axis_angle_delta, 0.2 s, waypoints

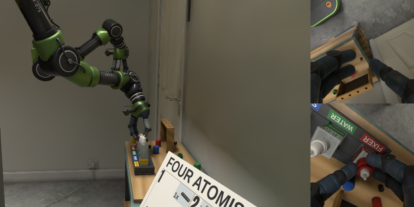R 495 78 914, 0 0 -100, -63 77 0, 13, tips 0 -14 144, 12 13 145, -12 18 146. L 424 341 1141, 0 0 -100, 58 82 0, 17, tips 0 18 145, 12 -17 147, -12 -16 146. Base. Camera 370 -1088 1251, 16 97 -16, 99 -15 3

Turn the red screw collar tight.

right position: 0.1 0.1 0.0; rotation: 0.01 -0.09 -1.00 4.2; gripper: 0.0; thumb: 0.0 2.0 -1.0; index: 0.0 -1.5 -0.7; middle: 0.0 -2.1 -0.8
left position: 0.0 0.0 0.0; gripper: 1.7; thumb: 0.0 -0.1 0.0; index: 0.0 0.0 0.0; middle: 0.0 0.0 0.0
base: 0.0 0.0 0.0
